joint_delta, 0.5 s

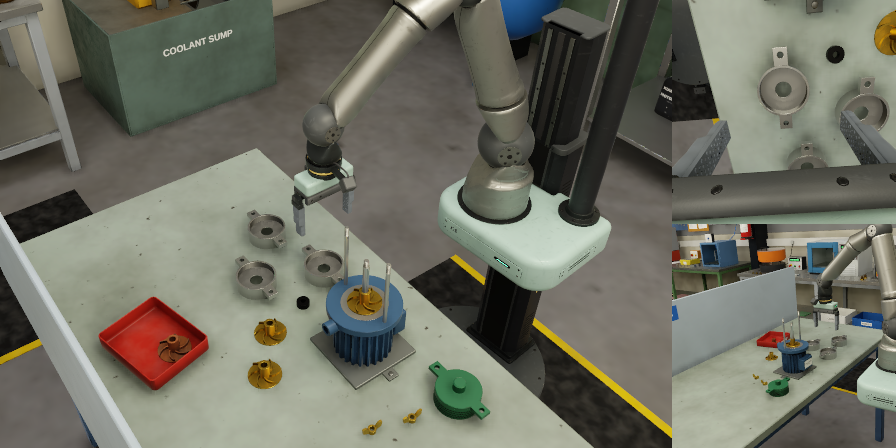R joints 42 14 26 121 -9 47 -98, 427 -134 166, 0 0 -100, 100 -6 0, 106. Torso joints 461. Base. Camera 1121 710 1117, -49 -57 -66, -76 65 1

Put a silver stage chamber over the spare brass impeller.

R482598480538411376572500 B500500500
